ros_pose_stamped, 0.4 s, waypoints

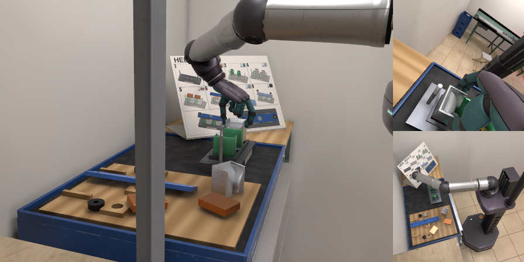R 514 -348 100, -1 -14 -99, -100 -2 1, 52, tips 16 13 124, 24 80 125, 6 80 125, -10 43 56, -22 42 51. Base. Camera 253 762 357, 32 -91 -25, -94 -34 3
pose: {position: {x: 0.5144, y: -0.3481, z: 0.1003}, orientation: {x: 0.712, y: -0.698, z: 0.047, w: 0.052}}
gripper: {position: 0.0518}
thumb: {thumb_x: 0.0157, thumb_y: 0.0133, thumb_z: 0.1243}
index: {index_x: 0.0243, index_y: 0.0800, index_z: 0.1253}
middle: {middle_x: 0.0064, middle_y: 0.0803, middle_z: 0.1253}
ring: {ring_x: -0.0098, ring_y: 0.0426, ring_z: 0.0562}
little: {little_x: -0.0219, little_y: 0.0418, little_z: 0.0511}
base: {forward: 0.0000, left: 0.0000, turn_left: 0.000}

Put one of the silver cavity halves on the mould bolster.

pose: {position: {x: 0.5144, y: -0.3507, z: 0.0954}, orientation: {x: 0.713, y: -0.699, z: 0.044, w: 0.047}}
gripper: {position: 0.0370}
thumb: {thumb_x: 0.0186, thumb_y: 0.0471, thumb_z: 0.1154}
index: {index_x: 0.0227, index_y: 0.0626, index_z: 0.1223}
middle: {middle_x: 0.0059, middle_y: 0.0629, middle_z: 0.1210}
ring: {ring_x: -0.0099, ring_y: 0.0428, ring_z: 0.0559}
little: {little_x: -0.0213, little_y: 0.0410, little_z: 0.0519}
